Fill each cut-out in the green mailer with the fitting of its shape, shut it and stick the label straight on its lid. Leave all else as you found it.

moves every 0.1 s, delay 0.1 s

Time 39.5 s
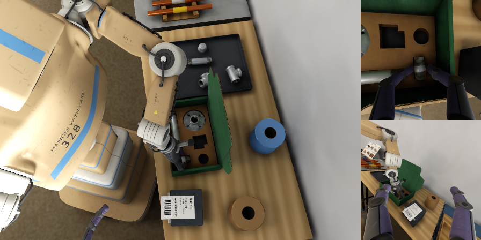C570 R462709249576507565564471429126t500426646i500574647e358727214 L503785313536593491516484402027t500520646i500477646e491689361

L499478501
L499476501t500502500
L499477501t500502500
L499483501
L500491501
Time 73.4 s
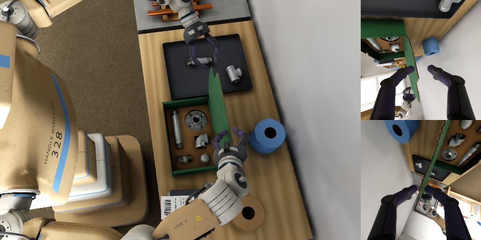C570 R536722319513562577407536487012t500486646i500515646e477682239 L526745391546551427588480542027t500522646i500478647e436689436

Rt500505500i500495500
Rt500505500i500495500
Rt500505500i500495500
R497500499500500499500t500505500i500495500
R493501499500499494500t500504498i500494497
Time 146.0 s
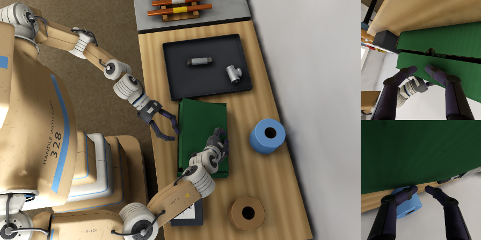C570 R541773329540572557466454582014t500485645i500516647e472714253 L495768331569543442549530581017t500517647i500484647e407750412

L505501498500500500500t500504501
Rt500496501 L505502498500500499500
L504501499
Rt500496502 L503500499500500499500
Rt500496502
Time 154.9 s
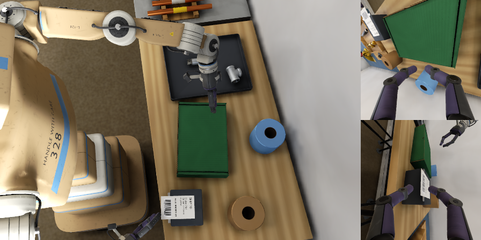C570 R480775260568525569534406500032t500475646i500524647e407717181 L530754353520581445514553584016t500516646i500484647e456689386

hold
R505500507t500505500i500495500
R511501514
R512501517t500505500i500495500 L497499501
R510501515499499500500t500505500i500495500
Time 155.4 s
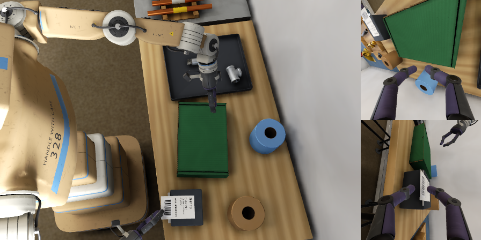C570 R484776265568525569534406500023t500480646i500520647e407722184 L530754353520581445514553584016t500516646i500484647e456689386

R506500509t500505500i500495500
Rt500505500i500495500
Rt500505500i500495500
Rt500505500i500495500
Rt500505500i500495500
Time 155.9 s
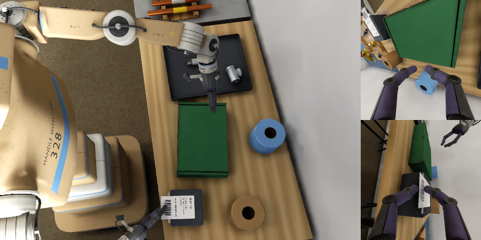C570 R485777267567525570534406501008t500488646i500513647e408724185 L530754353520581445514553584016t500516646i500484647e456689386

Rt500505500i500495500
Rt500505500i500494500
Rt500505500i500494500
Rt500504498i500494497
R499497501t500509495i500486492
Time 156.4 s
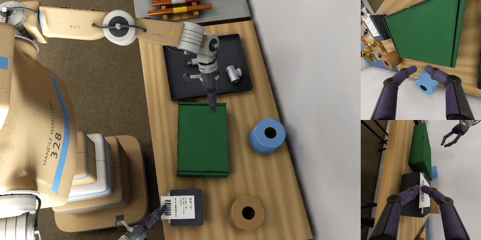C570 R485777267567525570534406501000t500493647i500508648e408724185 L530754353520581445514553584016t500516646i500484647e456689386

R499491501t500514492i500478487
R499483501t500515492i500477487
R498476500500500501500
R498471501500500502500
R502462508500501504500
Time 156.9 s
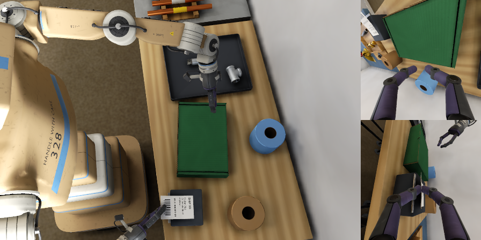C570 R485767267567527569536407501000t500495645i500506646e410717181 L530754353520581445514553584016t500516646i500484647e456689386

R508457517500501506500
R516470532500501507500
R523486545500500507500
R526494551500500507500
R527497553500501507500
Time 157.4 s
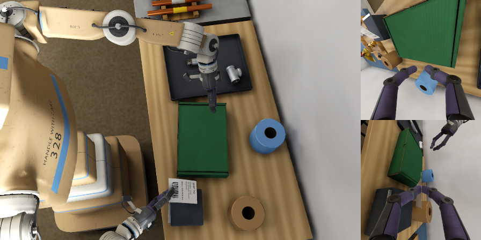C570 R495755285564535568547412500000t500495645i500506646e421726189 L530754353520581445514553584016t500516646i500484647e456689386

R527498553500501507500
R527498553500500507500
R527498553499500507500
R527498554499500507500
R526498553500501507500e541502555
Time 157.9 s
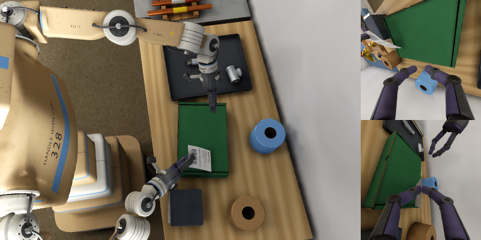C570 R511755313561543567558418500000t500495645i500506646e443739216 L530754353520581445514553584016t500516646i500484647e456689385

R524499551500501507500
R516505540499501505500
R506511526500500503500 L496498500
R496517512500500502500
R489521504
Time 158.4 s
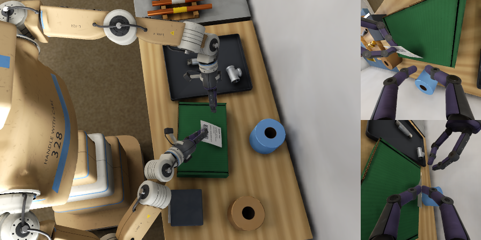C570 R518760331557548567564424499000t500495645i500506646e452740234 L530754353520581445514553584016t500516646i500484647e456689385

R487521500
R487521499
R488521500
R491517500
R495510500
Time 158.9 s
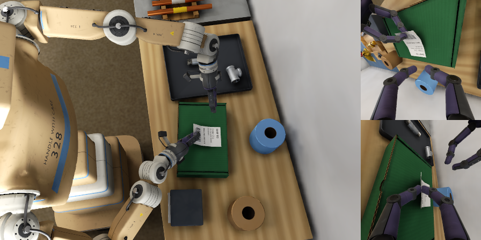C570 R512771331557548567565424499000t500495645i500506646e446745233 L530754353520581445514553584016t500516646i500484647e456689385

hold
hold
hold
L497504492500499496500
L497511482500499492500e500506507
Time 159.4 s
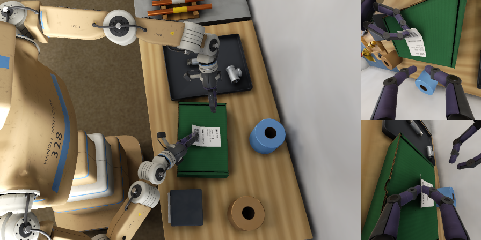C570 R512773331557548566565424499000t500495645i500506646e445745233 L530755352522581445515553584016t500516646i500484647e456689385

L496516474500500489500e497516525
L498515471501501486500
L501514471500500484500
L501516468499499483500
L500517472499499486500
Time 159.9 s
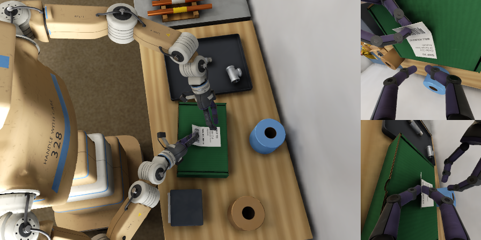C570 R512773331557548566565424499000t500495645i500506646e445745233 L531764336541573445528547584016t500516646i500484647e453702398

L499516479500499490500
L499515488500500493500
L499513494
L498513498
L498512499
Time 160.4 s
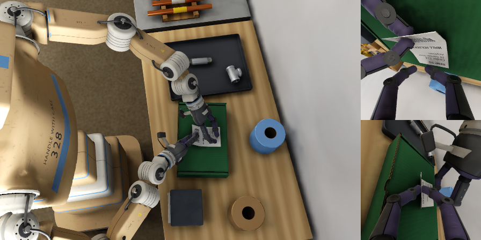C570 R512773331557548566565424499000t500495645i500506646e445745233 L532773330548568445533544584016t500516646i500484647e451710396

L498512500
L497514500
L496513499500500500500t500505503
Lt500509504
Lt500512506
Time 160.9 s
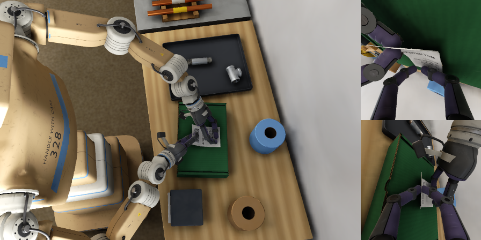C570 R512773331557548566564424499000t500495645i500506646e445745233 L533775331551567445533544584007t500507642i500484647e450712395

Lt500515507
Rt500511494i500480489 Lt500517507
Rt500505498i500491496 Lt500518507
Rt500499500i500501500 Lt500520507
Rt500497500i500503500 Lt500521508
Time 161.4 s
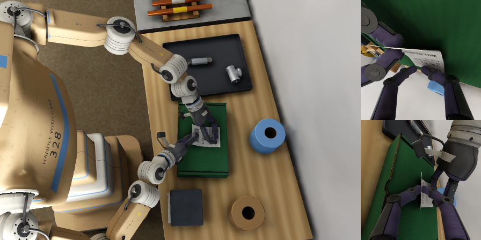C570 R512772331557548566564424499000t500494645i500507646e445745233 L533775331551567445533544584008t500509643i500484647e450712395

Rt500495500i500505500 Lt500523508
Rt500489500i500510500 Lt500524508
Rt500488500i500508500 Lt500525507
Rt500489501 Lt500526507
Rt500493501 Lt500527507
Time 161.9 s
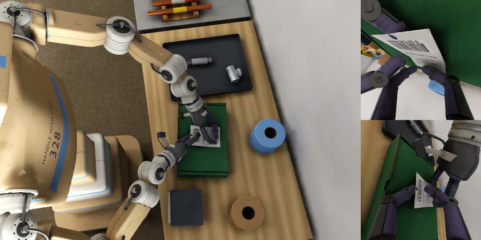C570 R512773331558548566564424499018t500482645i500516646e445745233 L532775330551566445533544583010t500511644i500484647e450712395

Lt500528507
Lt500528507
R496498500t500499500 Lt500528507
R494498500 Lt500529507
R492499501t500501500
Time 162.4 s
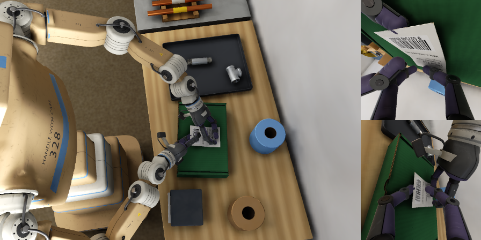C570 R512772331558548566564423499021t500479646i500517646e445745233 L532775330550566445534544583011t500512644i500484647e451712395

R491498501
R489497500 Lt500530507
R486497500t500499500
R483497501t500499500 Lt500531507
R481496502t500499500
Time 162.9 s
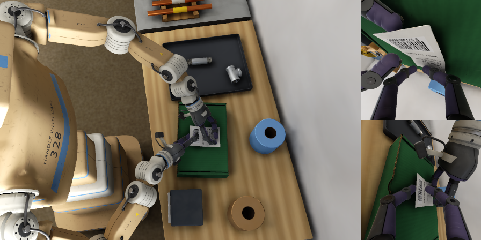C570 R508772331558548566564423499018t500482646i500517646e443746232 L533775330550566445534544583012t500512644i500484647e451712395

R486496499e497500495 Lt500531507
R489498500t500501500e498500496 Lt500530506
R490498501
R491498500
R494494491 L496504503
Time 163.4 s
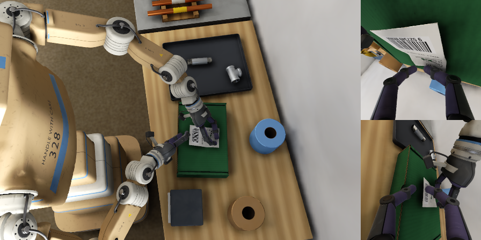C570 R502771331557548566564424499018t500482646i500517646e441747230 L532774329551566444534544583013t500514644i500484647e451712394

R498489479 L494493503
R500482467 L483492504
R499478459 L469497504t500519503
R499477453 L470509503t500508501
R501479452e500470455 L483520502t500502500
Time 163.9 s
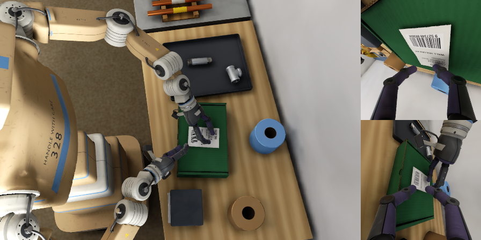C570 R502762313558548566564423499018t500482646i500517646e440740213 L524771330551566445533543584033t500534650i500484647e448714405

R503480451 L491522501t500498500
R504481452 L491521499t500497500
R504484460 Lt500498500
R503488471 L491515497t500501501
R501493483 L491505497t500503502
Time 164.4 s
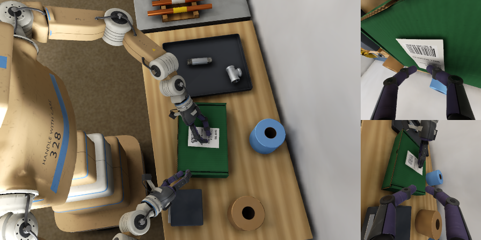C570 R503753290557548566564424499018t500482646i500517646e437724194 L524774331552566446533542584019t500519646i500484647e447715405

L489495496t500503502
L479492498t500503502
L468495500t500499500e492502519
L473505502t500496499
L487516501t500495499
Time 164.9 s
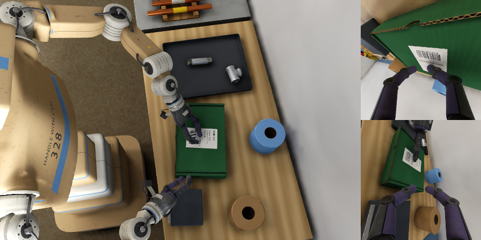C570 R503753289557548567564424499018t500482646i500517646e436722192 L514773330550568446533543584019t500520648i500484647e444716411

L496515500t500496499
R500499500 Lt500501500
Lt500504501
Lt500506502
L495499498t500507503
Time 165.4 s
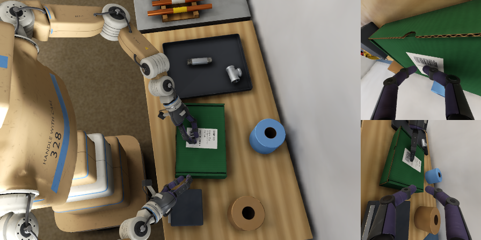C570 R504753289557548566565424499018t500482646i500517646e436722192 L514775331551567446533543584012t500512644i500484647e444717411

L498490498t500508503
L512486499
L530485500t500502501
L538494500t500498500
L538503500t500497499
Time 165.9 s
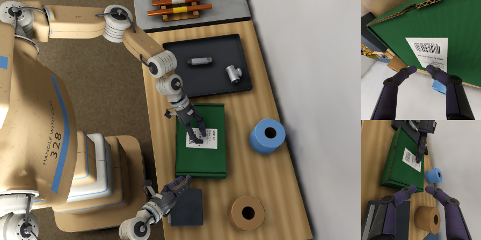C570 R504753289557548566565424499018t500482646i500517646e436722192 L524771330549568445533544584018t500519647i500484647e448712404

L526512501
L511517502
L502513502
L498510501
Lt500508504
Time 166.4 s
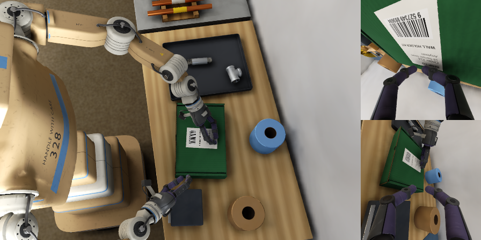C570 R503753289557548566564424499018t500482646i500517646e436722193 L533775330550567445533544584008t500509642i500484647e450712394

L496506498t500511506
L496496498t500513506
L495485499t500515507
L493473510t500514505
L487465523t500505501
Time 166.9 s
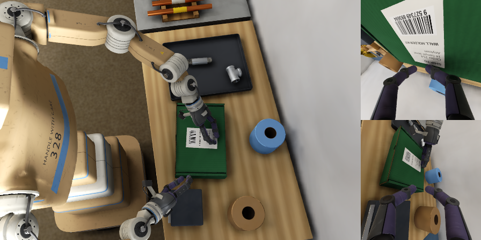C570 R504753288557548567565424499018t500482646i500517646e436722192 L531770331549568446533544584021t500522649i500484647e451710399

L481467533t500496498
L478471538t500493498e489487544
L477473540t500495498
L478476538
L482479533t500499499
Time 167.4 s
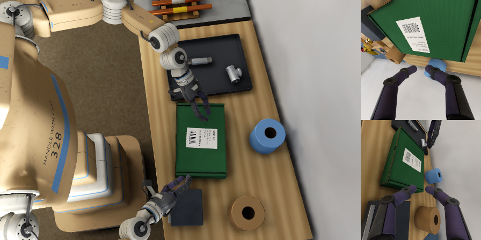C570 R503753289557548567564424499018t500482646i500517646e436722192 L521755350550568446532544584016t500517646i500484647e443704423

L485485525
L491491513
L496496505
hold
hold
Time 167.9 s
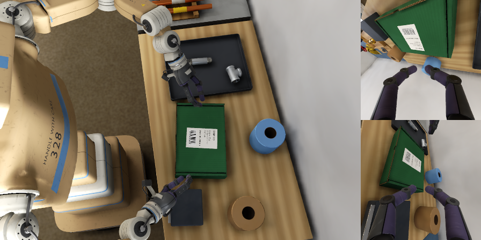C570 R504753289557548566565424499018t500482646i500517646e436722192 L518751357549568445533544584016t500517646i500484647e440702429

hold
hold
L499498500
L500498500
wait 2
L503504491500500501500
L506510481
